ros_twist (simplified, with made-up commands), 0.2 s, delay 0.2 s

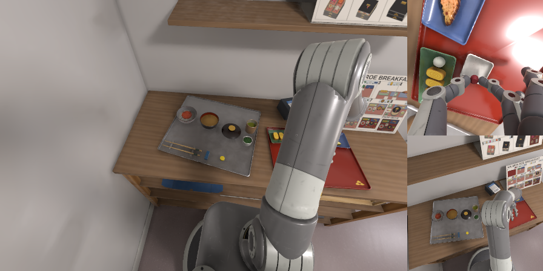R 522 -250 60, 0 0 -100, -89 -46 0, 16, tips 0 -22 176, 30 105 171, 0 17 178, -30 105 171. Base. Camera 11 170 766, 56 11 -82, 19 -98 0

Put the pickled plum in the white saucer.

twist: {linear: {x: -0.006, y: 0.002, z: -0.056}, angular: {x: 0.00, y: 0.00, z: 0.00}}
gripper: {position: 0.001}
thumb: {thumb_x: 0.000, thumb_y: 0.000, thumb_z: 0.000}
index: {index_x: 0.000, index_y: 0.000, index_z: 0.000}
middle: {middle_x: 0.000, middle_y: 0.000, middle_z: 0.000}
ring: {ring_x: 0.000, ring_y: 0.000, ring_z: 0.000}
cmd_vel: {linear: {x: 0.000, y: 0.000}, angular: {z: 0.00}}
